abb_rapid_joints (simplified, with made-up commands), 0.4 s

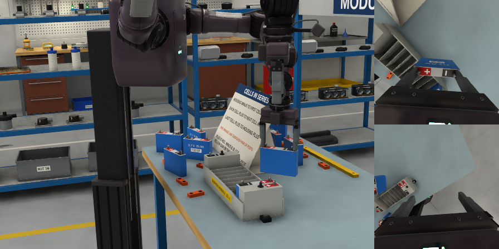R joints 152 56 -147 101 -84 29 121, 454 -381 416, 0 0 -100, 0 -100 0, 110. L joints 87 17 -106 94 -73 -4 60, 440 32 171, -1 0 -100, 96 -27 -1, 95. Torso joints 921. Base. Camera 508 -1556 638, -22 95 -24, 98 22 -3
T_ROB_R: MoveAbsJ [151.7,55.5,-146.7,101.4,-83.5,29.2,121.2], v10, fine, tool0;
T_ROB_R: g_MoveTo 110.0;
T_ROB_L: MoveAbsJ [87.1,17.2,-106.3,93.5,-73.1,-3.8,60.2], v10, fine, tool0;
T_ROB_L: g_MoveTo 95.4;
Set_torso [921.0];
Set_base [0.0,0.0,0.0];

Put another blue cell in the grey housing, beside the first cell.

T_ROB_R: MoveAbsJ [151.5,55.6,-146.4,101.6,-83.6,29.0,121.4], v10, fine, tool0;
T_ROB_L: MoveAbsJ [94.6,3.4,-108.8,97.2,-70.7,2.2,111.3], v300, fine, tool0;
T_ROB_L: g_MoveTo 85.5;
Set_torso [921.8];
Set_base [-0.1,0.0,0.0];
